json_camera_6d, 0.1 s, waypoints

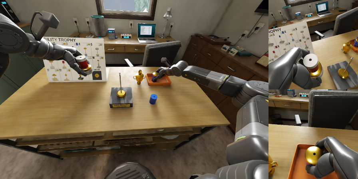R 165 -98 717, -55 52 65, 19 -68 71, 33, tips 16 21 124, 21 68 125, 4 70 126, -12 63 122, -28 65 109. L -219 -91 403, 40 59 70, 14 71 -69, 50, tips 16 -15 124, 21 -80 125, 4 -81 125, -12 -75 122, -27 -77 110. Base. Camera 471, 5 -70 -71
{"right": {"position": [0.165, -0.098, 0.717], "rotation": [-0.810, -0.519, -0.274, 0.195, -0.678, 0.709], "gripper": 0.033, "thumb": [0.016, 0.021, 0.124], "index": [0.021, 0.068, 0.125], "middle": [0.004, 0.070, 0.126], "ring": [-0.012, 0.063, 0.122], "little": [-0.028, 0.065, 0.109]}, "left": {"position": [-0.219, -0.091, 0.403], "rotation": [0.903, -0.379, -0.202, 0.144, 0.711, -0.688], "gripper": 0.050, "thumb": [0.016, -0.015, 0.124], "index": [0.021, -0.080, 0.125], "middle": [0.004, -0.081, 0.125], "ring": [-0.012, -0.075, 0.122], "little": [-0.027, -0.077, 0.110]}, "base": [0.000, 0.000, 0.000]}

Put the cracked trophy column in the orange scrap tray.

{"right": {"position": [0.165, -0.097, 0.717], "rotation": [-0.810, -0.520, -0.272, 0.195, -0.676, 0.711], "gripper": 0.039, "thumb": [0.016, 0.018, 0.124], "index": [0.022, 0.072, 0.125], "middle": [0.004, 0.074, 0.126], "ring": [-0.012, 0.067, 0.122], "little": [-0.028, 0.069, 0.109]}, "left": {"position": [-0.219, -0.092, 0.402], "rotation": [0.897, -0.388, -0.213, 0.144, 0.710, -0.689], "gripper": 0.035, "thumb": [0.017, -0.036, 0.120], "index": [0.020, -0.066, 0.124], "middle": [0.004, -0.074, 0.124], "ring": [-0.012, -0.075, 0.122], "little": [-0.027, -0.078, 0.110]}, "base": [0.000, -0.001, 0.001]}
